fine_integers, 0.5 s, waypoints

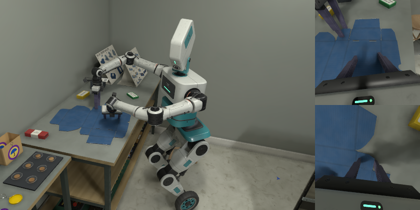R 566 -283 820, 3 6 -100, -39 -92 -7, 51. L 494 -102 820, -14 -64 -76, -98 21 0, 80. Base. Camera 789 1279 1663, -37 -81 -46, -92 37 9
56612,-28289,81965,-30099,6198,-256,5083,49420,-10162,81958,15884,-19629,5918,7987,0,0,0

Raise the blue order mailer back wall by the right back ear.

56923,-27554,84050,-29892,6137,-295,5001,49370,-10368,80571,15954,-19704,5830,7985,-8,7,2
